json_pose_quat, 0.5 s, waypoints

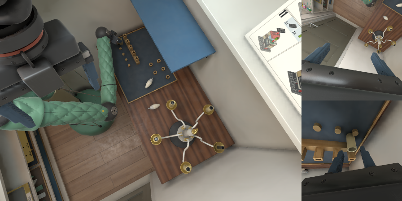R 461 373 95, 34 36 -87, -73 69 0, 44. L 464 -314 933, -6 -28 -96, 83 51 -20, 110. Base. Camera 601 -400 1215, 5 24 -97, 99 -11 2
{"right": {"position": [0.461, 0.373, 0.095], "rotation": [0.237, -0.382, 0.887, 0.103], "gripper": 0.044}, "left": {"position": [0.464, -0.314, 0.933], "rotation": [0.043, 0.472, 0.869, -0.140], "gripper": 0.110}, "base": [0.000, 0.000, 0.000]}

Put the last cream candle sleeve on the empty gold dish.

{"right": {"position": [0.477, 0.392, 0.048]}}
